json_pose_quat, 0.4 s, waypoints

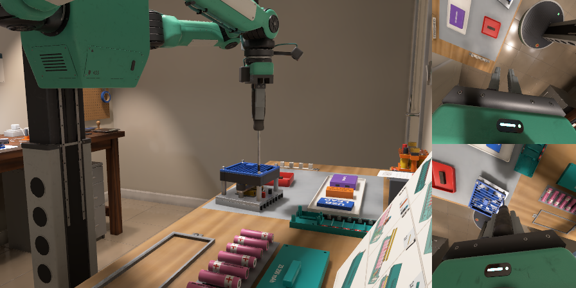R 572 6 243, -1 0 -100, 53 -85 -1, 29. L 415 341 442, 0 -1 -100, -96 -27 0, 18. Base. Camera 877 -852 309, -43 89 -15, 90 44 -1
{"right": {"position": [0.572, 0.006, 0.243], "rotation": [0.004, -0.962, -0.275, 0.005], "gripper": 0.029}, "left": {"position": [0.415, 0.341, 0.442], "rotation": [0.004, 0.797, -0.603, 0.002], "gripper": 0.018}, "base": [0.000, 0.000, 0.000]}

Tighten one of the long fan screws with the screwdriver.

{"right": {"position": [0.572, 0.009, 0.238], "rotation": [0.003, -0.995, 0.095, 0.005], "gripper": 0.000}}
